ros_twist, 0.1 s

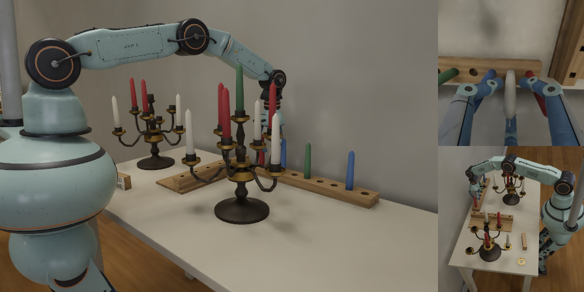R 662 -149 828, 0 -1 -100, 45 89 -1, 33, tips 0 -25 147, 21 12 147, -21 12 147. Base. Camera -286 -898 1172, 65 71 -26, 73 -68 -3

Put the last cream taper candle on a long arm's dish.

twist: {linear: {x: 0.000, y: 0.000, z: 0.000}, angular: {x: 0.00, y: 0.00, z: 0.00}}
gripper: {position: 0.033}
thumb: {thumb_x: 0.000, thumb_y: 0.000, thumb_z: 0.000}
index: {index_x: 0.000, index_y: 0.000, index_z: 0.000}
middle: {middle_x: 0.000, middle_y: 0.000, middle_z: 0.000}
cmd_vel: {linear: {x: 0.000, y: 0.000}, angular: {z: 0.00}}
